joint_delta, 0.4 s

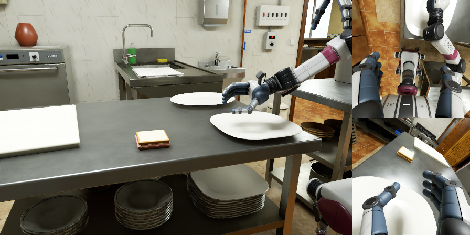R joints 54 20 125 92 -8 67 -63, 753 -110 455, 94 -6 -35, 15 -83 53, 49, tips 0 -34 145, 23 33 147, 0 33 147, -23 33 147. L joints 137 11 82 80 131 98 -21, 460 -3 725, 0 0 -100, 0 -100 0, 126, tips 0 76 145, 23 -74 147, 0 -74 147, -23 -74 147. Torso joints 214. Camera 1223 732 701, -28 -91 -30, -95 30 0

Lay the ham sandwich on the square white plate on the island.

R593443487260558328649577t500458500i500541499m500540499r500537500 L499500500500500500500500
